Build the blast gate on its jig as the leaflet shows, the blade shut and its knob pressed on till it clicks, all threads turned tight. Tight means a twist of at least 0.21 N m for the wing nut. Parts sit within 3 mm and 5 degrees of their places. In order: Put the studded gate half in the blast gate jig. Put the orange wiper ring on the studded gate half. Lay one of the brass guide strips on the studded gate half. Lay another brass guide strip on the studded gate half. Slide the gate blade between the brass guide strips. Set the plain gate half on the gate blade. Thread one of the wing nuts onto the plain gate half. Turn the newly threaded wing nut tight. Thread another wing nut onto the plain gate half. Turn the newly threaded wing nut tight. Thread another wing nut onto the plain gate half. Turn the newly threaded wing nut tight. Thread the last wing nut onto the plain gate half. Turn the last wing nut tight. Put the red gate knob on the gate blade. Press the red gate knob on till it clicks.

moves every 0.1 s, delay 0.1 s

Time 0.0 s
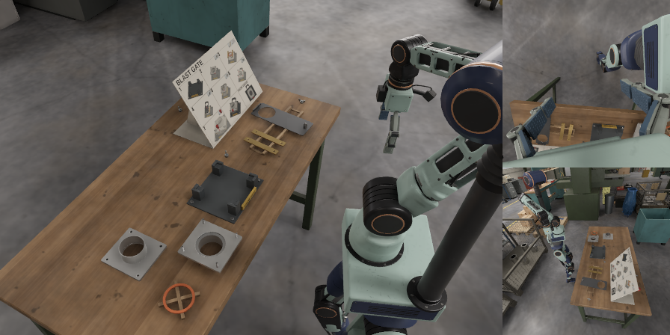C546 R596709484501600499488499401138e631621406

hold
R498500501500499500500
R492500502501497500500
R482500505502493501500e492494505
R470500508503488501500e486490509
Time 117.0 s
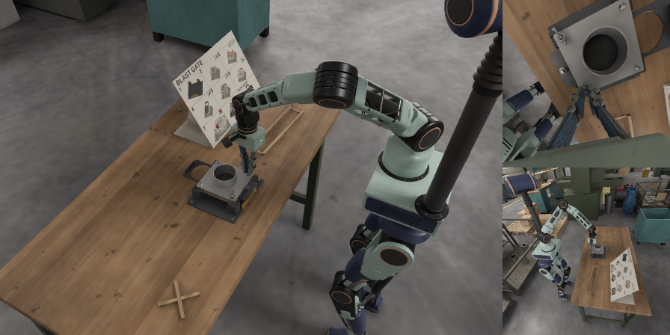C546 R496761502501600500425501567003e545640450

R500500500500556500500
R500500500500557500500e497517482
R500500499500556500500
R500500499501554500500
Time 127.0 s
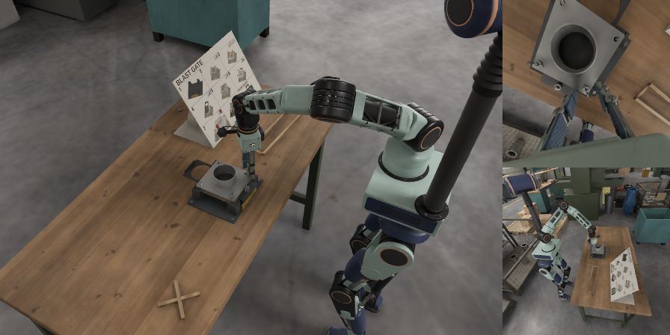C546 R496760502501600500472500596043e544646443

R501480500
R501482501
R500489500
hold
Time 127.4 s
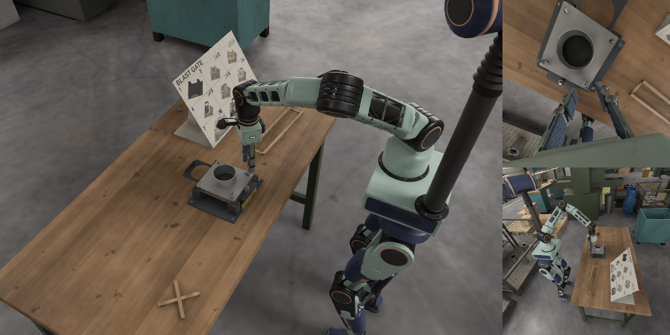C546 R496752502501600500473500596043e547641443

hold
hold
R502497505501503502500e501500498
R504492511501506504500
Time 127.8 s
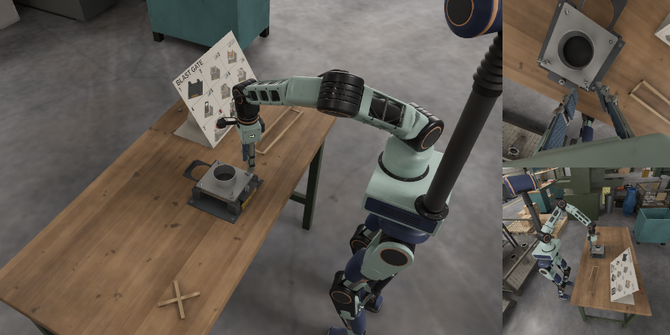C546 R496752502501600500473500596043e547641443

R507487516502510506500
R509483521503513508500
R510482522504514509500
R510482522504514509500
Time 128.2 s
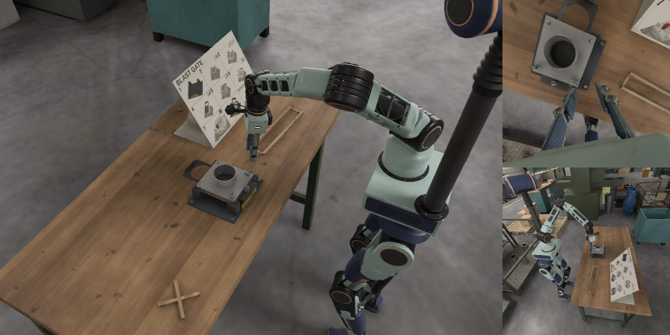C546 R499745510490599505489494599043e551636443

R511481524504515509500
R511481524504515508500e513491496
R510481524504515508500e512493495
R510481524504515509500e512492496
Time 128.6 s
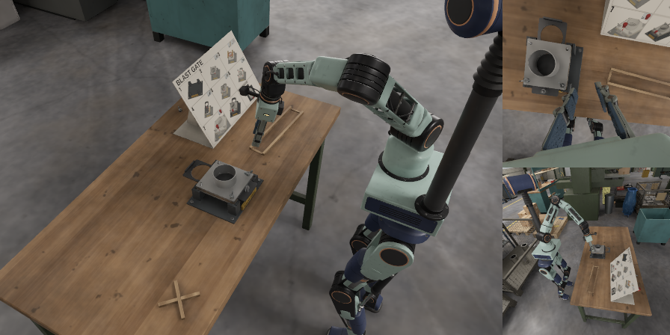C546 R504737520479597514513488598043e558630442

R510481523504515509500
R510482523504515509500
R510482523504515509500
R510481523504514509500
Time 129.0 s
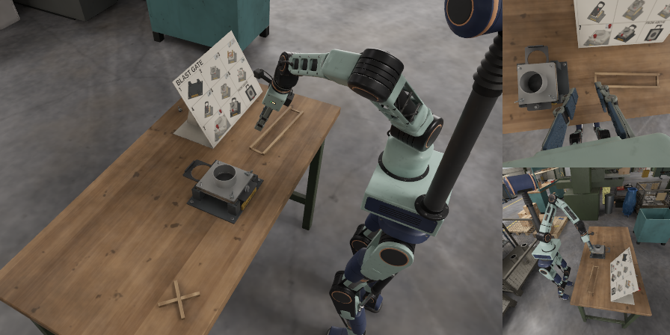C546 R508729530470592526537486592043e563627440

R510481524504514508500
R510481523504515508500
R511482524504515509500
R510482523504515509500
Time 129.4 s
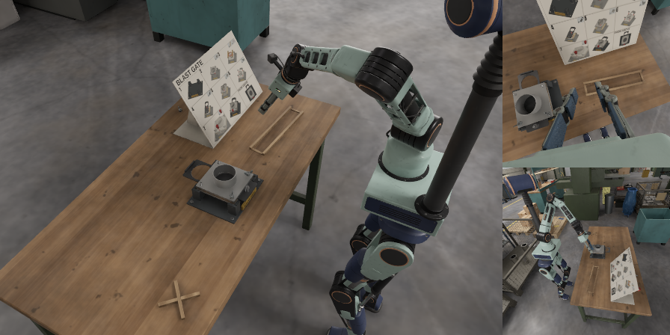C546 R513720540465586538558487581043e567625439

R511481524504515509500
R510481523504514509500e498506492
R510481523504515509500e496508493
R510481524504515509500e495507494
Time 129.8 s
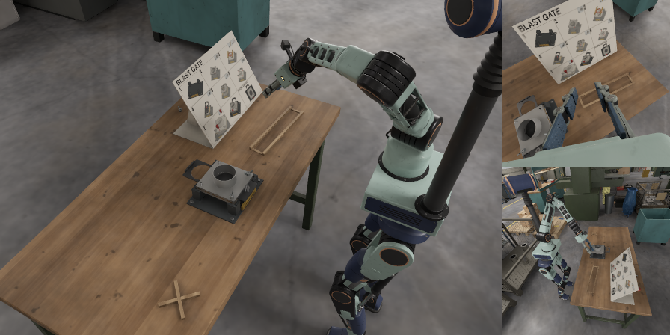C546 R518712550464578551576493565043e568626436

R510483521504513508500
R509485519503512507500
R506489513502509505500
R503493509502506503500
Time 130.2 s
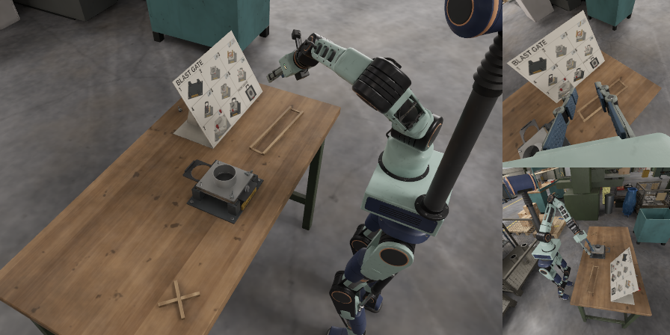C546 R522704559466571562587499549043e566629434

R502497504
hold
hold
hold
B499500501
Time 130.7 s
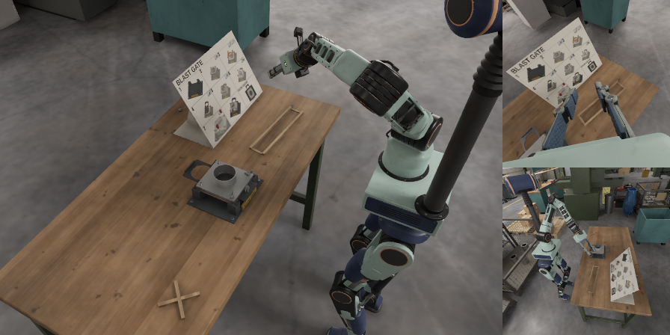C546 R522703561467570564589500546043e564630434

B498498504
B495495509
B492492515
B489490519
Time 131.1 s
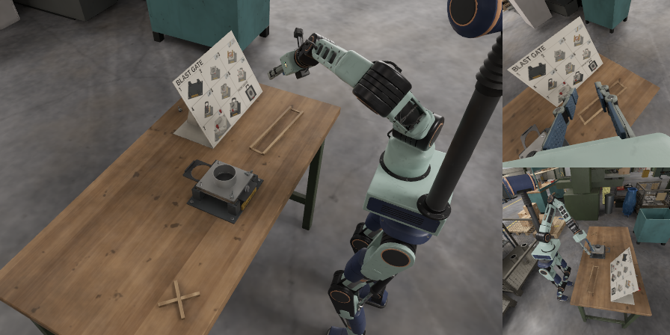C546 R522703559466570563588500548043e566630433

B487488524
B485486529
B483483533
B480480537
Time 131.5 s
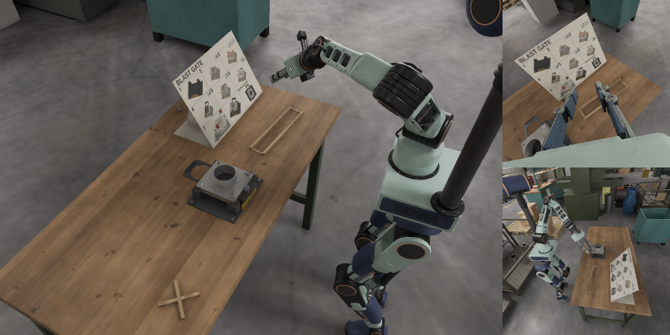C546 R524703554461570560584500554043e576630432

B478478542
B476477546
B474475549
B472472553
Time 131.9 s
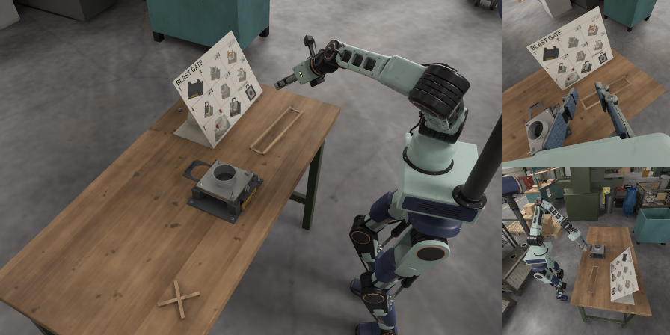C546 R527703545453570555576500565043e595630431

B470470557
B468468560
B467466564
B466464566
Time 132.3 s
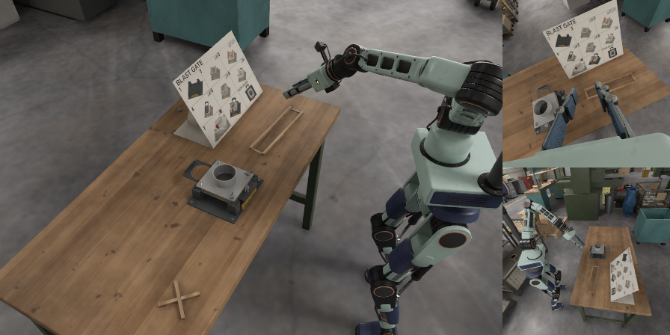C546 R534703534445570546564500577043e620630433

B464463570
B463462572
B463461572
B461459576
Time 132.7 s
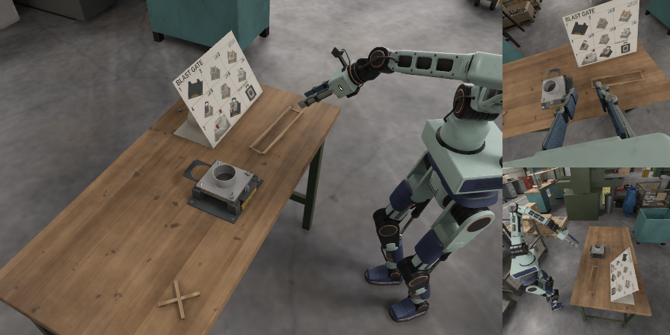C546 R544703522436569533546500589043e649630442

B460458578
B460459578
B460458579
B459457580
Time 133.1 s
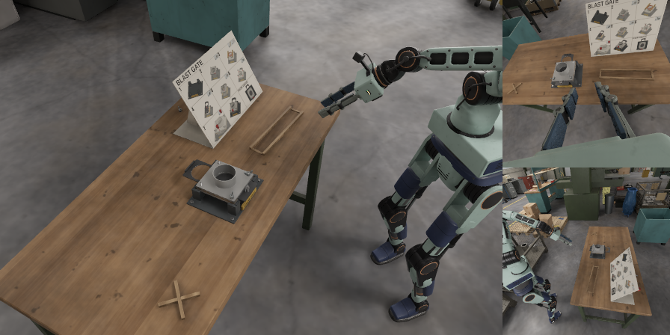C546 R558703512430570517523500597043e679630458

B459456581
B459456581
B459458579
B459458578
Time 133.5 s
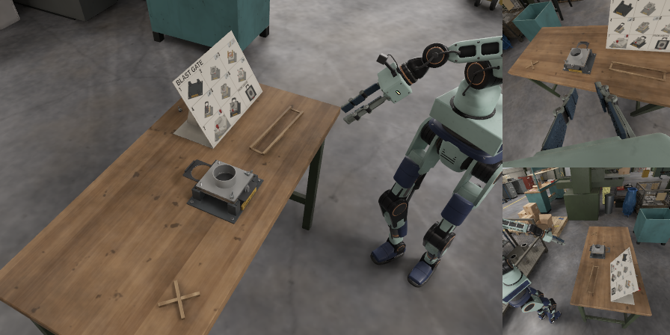C546 R573703506428569501502500600043e705631483

B460458577
B461458578
B462460575
B462461574
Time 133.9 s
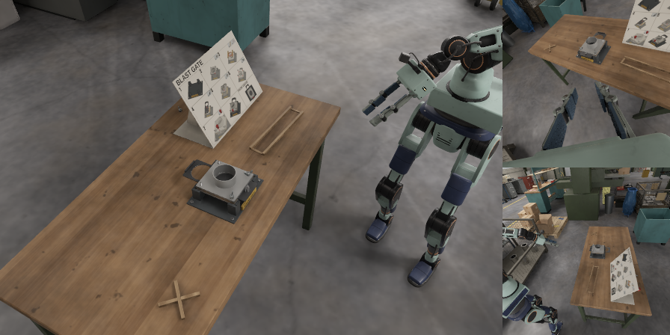C546 R592703504430569482475500597043e724631512

B462461573
B464463569
B465464568
B467466565
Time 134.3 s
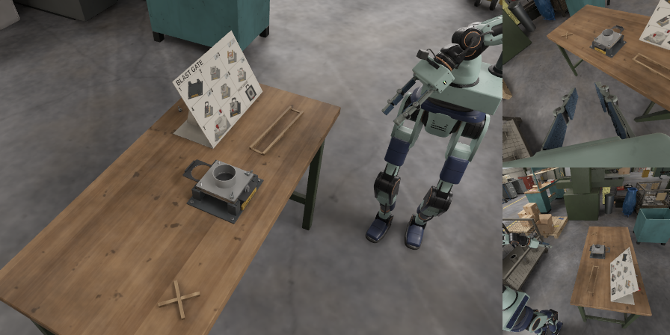C546 R608703505436570468455500589043e734630542

B469468561
B470469558
B471471555
B473474551
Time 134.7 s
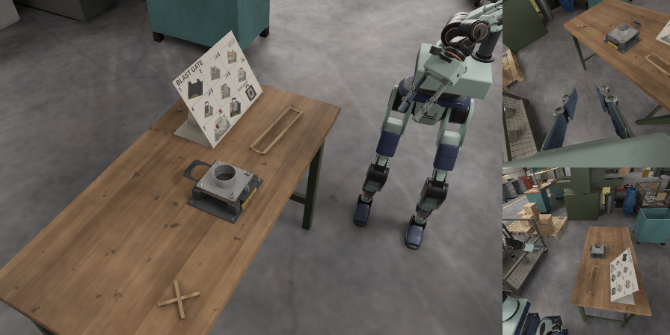C546 R621703509443570456439500579043e738630569

B475476546
B478478542
B480480538
B482483534
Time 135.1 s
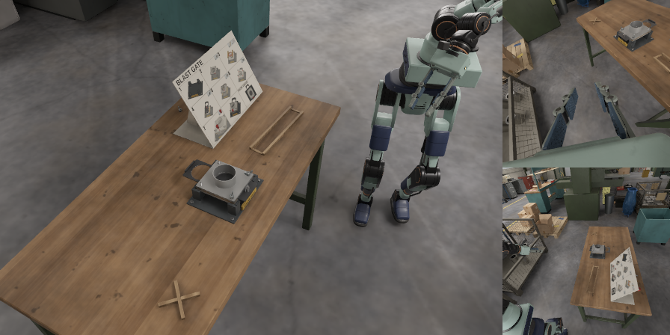C546 R630703513450569449429500570043e738630591

B484485529
B487488524
B489490520
B492492515
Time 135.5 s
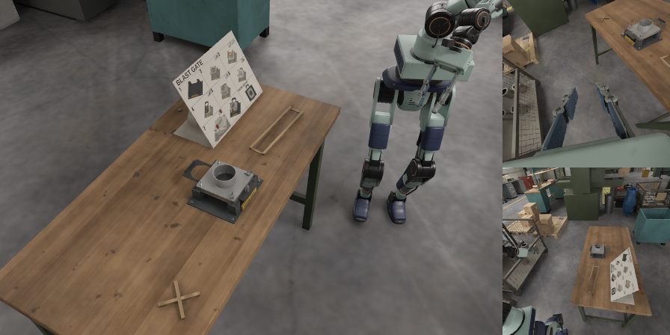C546 R635703517454570445423500564043e735630604

B494494511
hold
B499499502
B497499502
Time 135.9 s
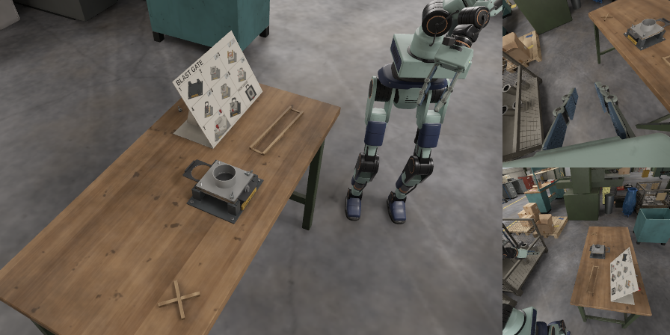C546 R636703518456570443421500562043e734630609

B494497504
B491494505
B488492507
B485490510
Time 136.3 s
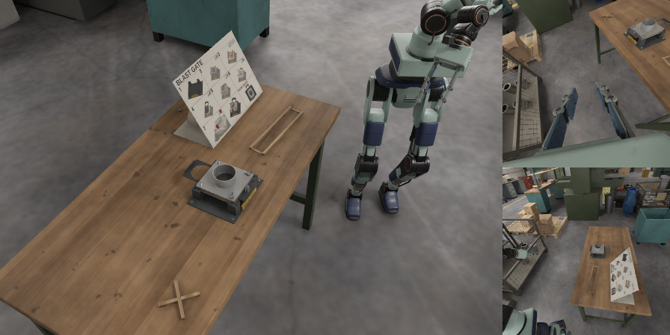C546 R636703520456570443421500561043e733630612

B483488512
B480486513
B477484515
B474482517
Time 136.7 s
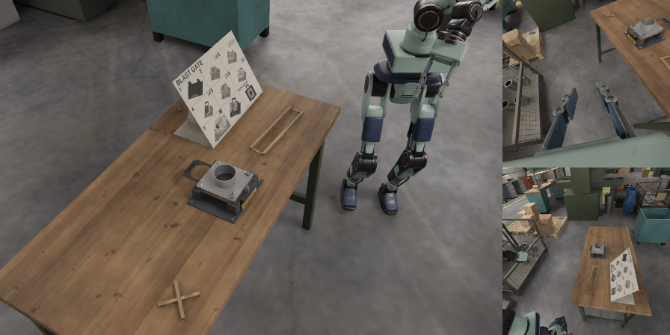C546 R636703526458570442419500558043e730630621

B472481519
B470479520
B467477522
B465476523
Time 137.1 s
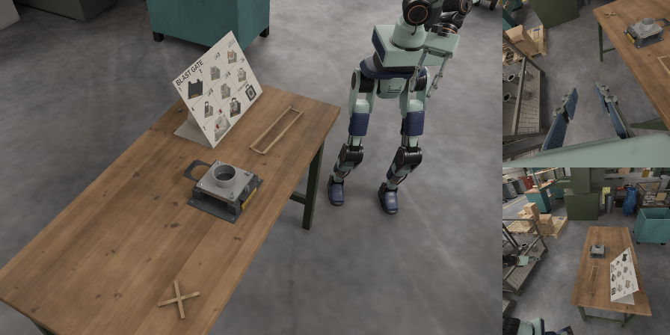C546 R635703538462570439415500553043e723630637

B462474524
B459472527
B458471528
B456469529
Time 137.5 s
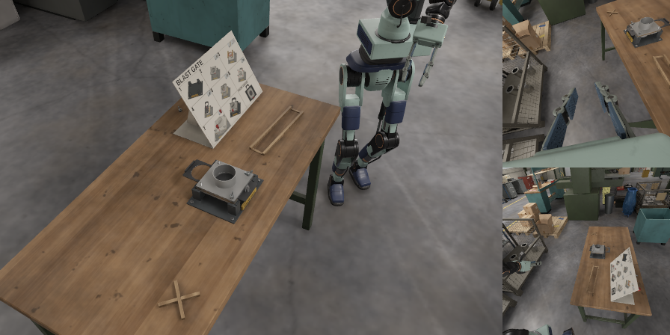C546 R632703553467570436411500546043e713630658

B454467531
B452466532
B450465533
B448464534
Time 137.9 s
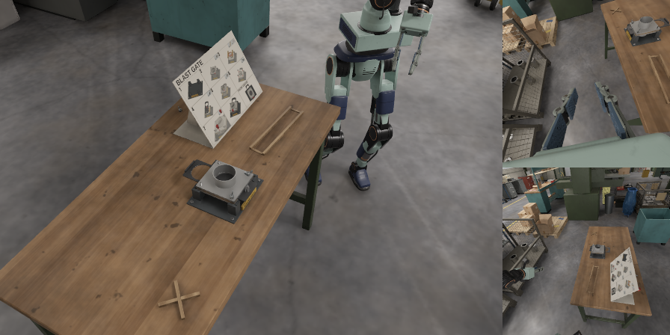C546 R627703570473570433407500537043e698630682

B448463535
B446462536
B445460537
B444460538
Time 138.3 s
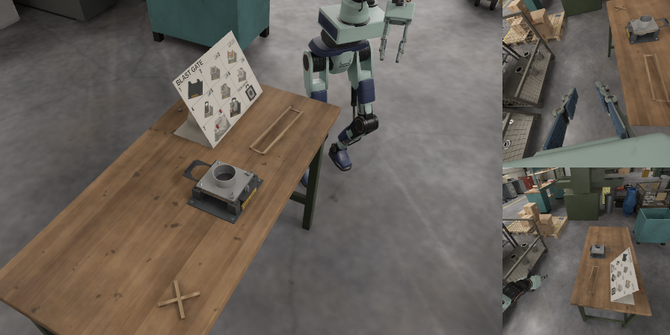C546 R620703589480570431404500527043e678630707

B444460538
B442459539
B441458539
B441458539
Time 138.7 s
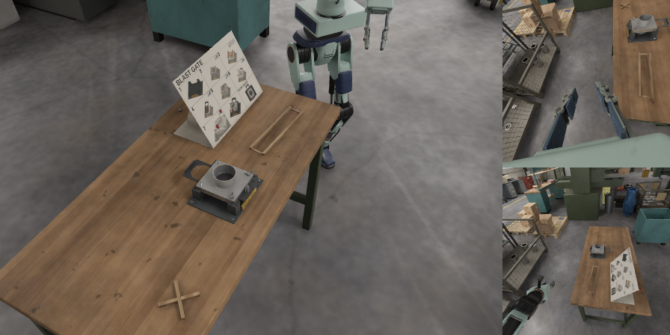C546 R609703609489569429401500516043e653630733

B440457540
B440457540
B440457540
B440457540
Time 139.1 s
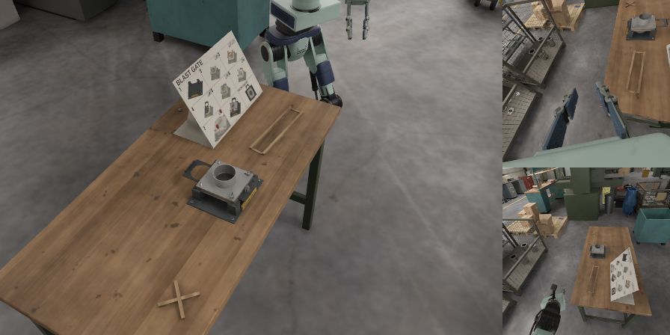C546 R596703628497570428400500504043e625630756

B441458540
B442458539
B442458539
B442459539
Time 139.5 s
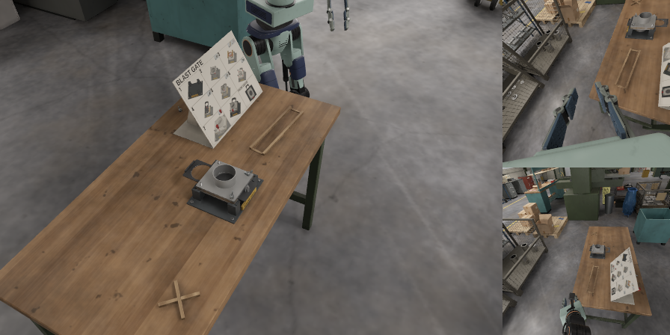C546 R581703645506569428400500491043e594630776

B443460538
B443460538
B445461537
B445461537
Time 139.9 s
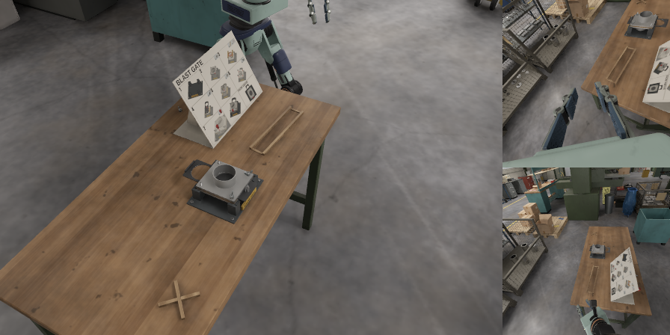C546 R564703659515570430402500480043e562630791

B447462535
B449464533
B451465533
B452466532
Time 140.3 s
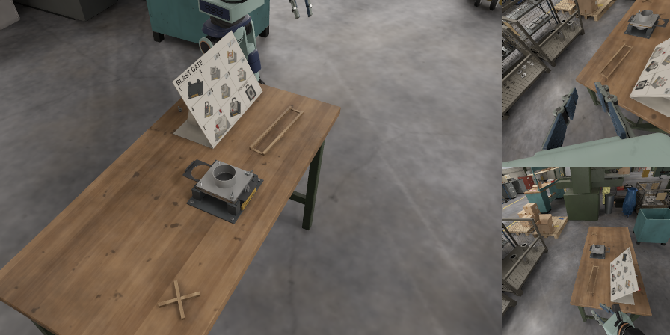C546 R547703671522570432405500469043e530630802

B453467531
B455469530
B458471528
B459471527
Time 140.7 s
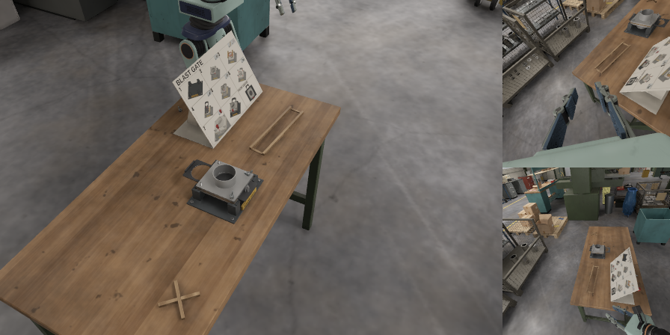C546 R532703679528569434408500460043e502630808

B461473526
B463475525
B466477522
B468478521
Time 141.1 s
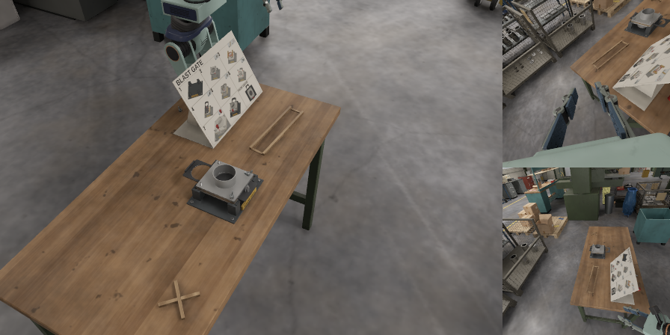C546 R519703686533570436412500453043e478630812

B472480519
B474482517
B476484515
B479486514
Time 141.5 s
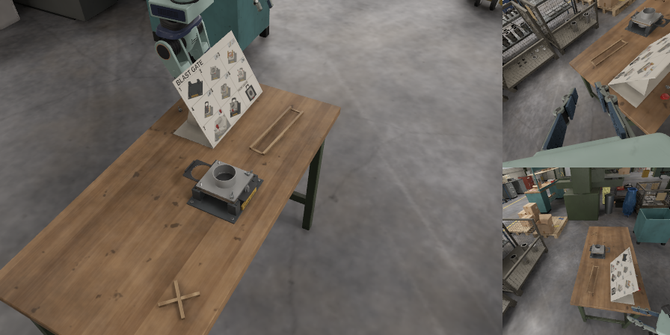C546 R509703689537570438414500449043e460630813

B482488513
B485490510
B488492508
B490493506
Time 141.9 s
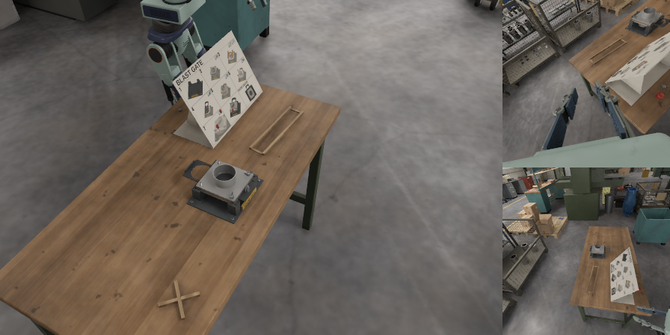C546 R502703691539570440416500446043e449630813

B493495504
hold
hold
hold
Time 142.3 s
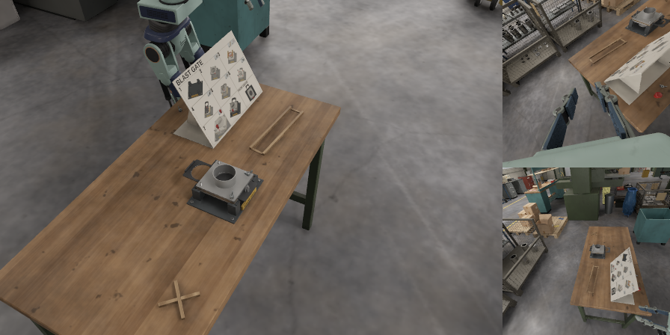C546 R500703692540570440417500445043e444630813

R492501491501497502500
R482501481502493503500
R472502469503489505500
R466502463503486507497
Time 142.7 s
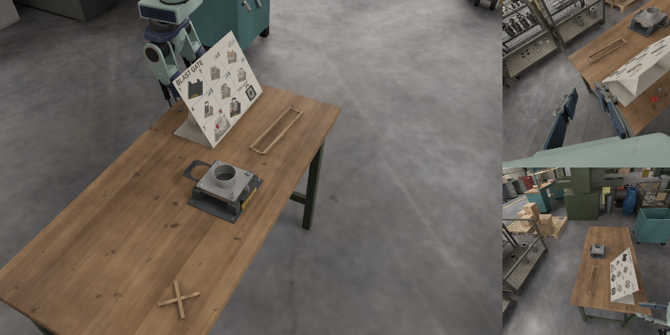C546 R495704686541572445421499439043e443625806

R462502460504485507500
R460503461504485508500
R464502466503486507500e479483445
R468501471502488506500e480488453
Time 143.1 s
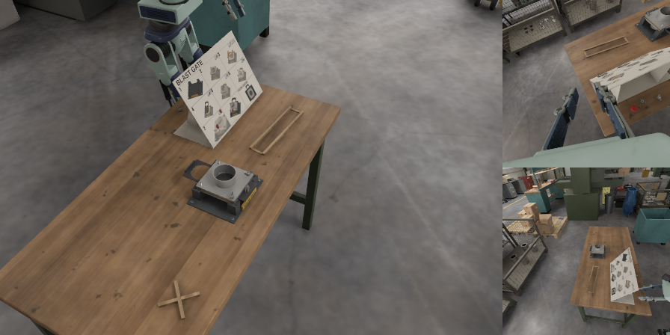C546 R479705670544580459437495422040e435611779

R470501473502490506500e492496462
R470502473502490506500e514506468
R470503473502489506500e530514468
R468509471503488506497e537520460
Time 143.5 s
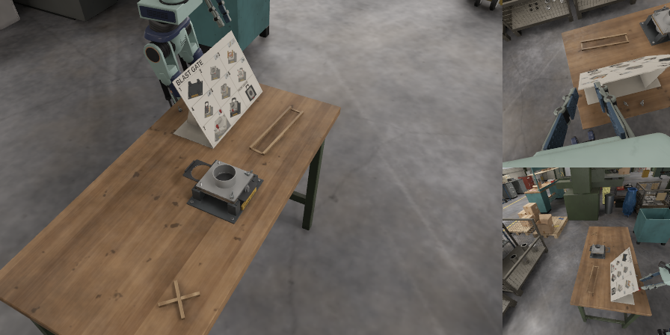C546 R466706659543585470452494412040e432609761

R466518469503488507500e531523450
R468530470503489506500e520524447
R473540476502491505500e513524451
R476546480501492504500e510526454
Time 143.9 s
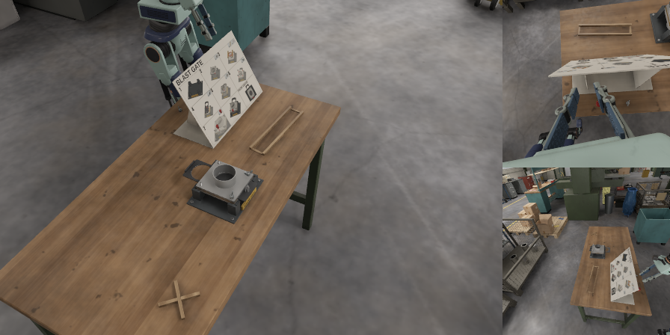C546 R454714647540590482468495405037e444618740

R479547481501492504500
R478547480501493504500
R478548480501493505500
R478547481501493505500
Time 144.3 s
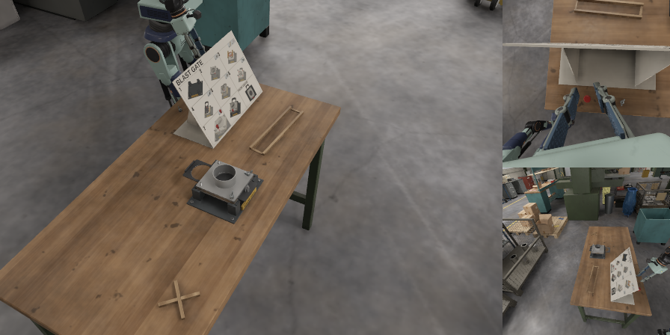C546 R444734639537592490480497402037e447631720

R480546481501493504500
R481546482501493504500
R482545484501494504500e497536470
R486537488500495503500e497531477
